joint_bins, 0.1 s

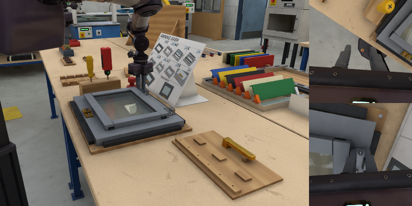R joints 82 3 -111 51 -68 7 -114, 567 -40 54, -1 0 -100, 97 -25 -1, 17. L joints 130 59 -123 127 -80 16 -26, 384 247 269, 0 0 -100, -1 -100 0, 40. Torso joints 845. Base. Camera -361 -764 452, 76 53 -37, 57 -82 0

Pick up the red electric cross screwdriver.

129 128 128 129 128 128 128 39 129 128 128 128 128 128 128 92 135 128 128 128
